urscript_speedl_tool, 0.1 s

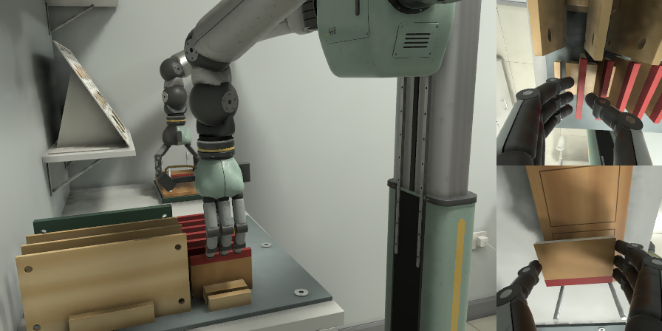R -230 295 1347, -1 100 -1, 95 2 30, 101, tips 0 -63 145, 23 55 147, 0 55 147, -23 55 147. L -54 274 684, 0 100 1, -31 -1 95, 16, tips 0 18 145, 23 -16 147, 0 -16 147, -23 -16 146. Base. Camera 1236, -1 21 98, 100 3 0

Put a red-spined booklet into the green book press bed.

speedl(in_tool([0.006, 0.037, 0.072, -0.02, -0.04, 0.04]), a=5) # right
rq_move(82) # right
set_thumb([0.000, 0.010, 0.000]) # right
set_index([0.000, -0.010, 0.000]) # right
set_middle([0.000, 0.000, 0.000]) # right
set_ring([0.000, 0.000, 0.000]) # right
speedl(in_tool([-0.002, 0.000, 0.049, 0.00, 0.00, 0.00]), a=5) # left
rq_move(223) # left
set_thumb([0.000, 0.000, 0.000]) # left
set_index([0.000, 0.000, 0.000]) # left
set_middle([0.000, 0.000, 0.000]) # left
set_ring([0.000, 0.000, 0.000]) # left
set_base([0.000, 0.000, 0.00])
